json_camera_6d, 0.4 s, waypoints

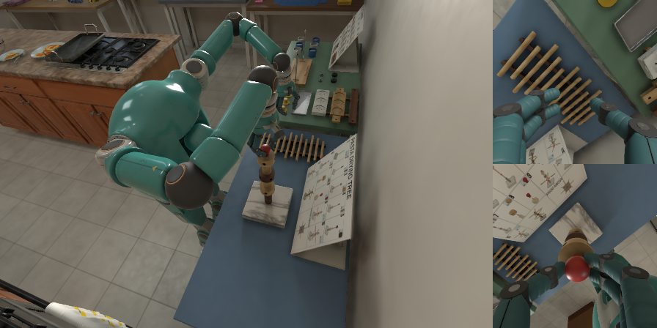R 63 -50 733, 10 63 77, -83 48 -28, 22, tips 0 -19 145, 12 19 146, -12 21 147. L 205 -264 1117, 26 66 71, 87 -47 12, 38, tips 0 28 146, 12 -27 147, -12 -27 147. Base. Camera 902, -10 -63 -77
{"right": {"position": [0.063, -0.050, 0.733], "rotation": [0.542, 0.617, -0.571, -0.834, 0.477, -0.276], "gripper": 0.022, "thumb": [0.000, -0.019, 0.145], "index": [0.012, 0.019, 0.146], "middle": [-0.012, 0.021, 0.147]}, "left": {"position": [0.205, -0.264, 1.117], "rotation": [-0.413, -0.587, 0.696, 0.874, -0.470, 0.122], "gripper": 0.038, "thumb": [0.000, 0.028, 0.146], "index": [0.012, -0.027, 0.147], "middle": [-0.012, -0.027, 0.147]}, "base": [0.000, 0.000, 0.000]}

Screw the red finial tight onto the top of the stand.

{"right": {"position": [0.063, -0.050, 0.732], "rotation": [-0.108, 0.780, -0.616, -0.989, -0.022, 0.145], "gripper": 0.007, "thumb": [0.000, 0.005, 0.134], "index": [0.012, 0.001, 0.139], "middle": [-0.012, 0.001, 0.139]}, "left": {"position": [0.205, -0.264, 1.117], "rotation": [-0.413, -0.587, 0.696, 0.874, -0.470, 0.122], "gripper": 0.038, "thumb": [0.000, 0.028, 0.145], "index": [0.012, -0.027, 0.147], "middle": [-0.012, -0.027, 0.146]}, "base": [0.000, 0.000, 0.000]}
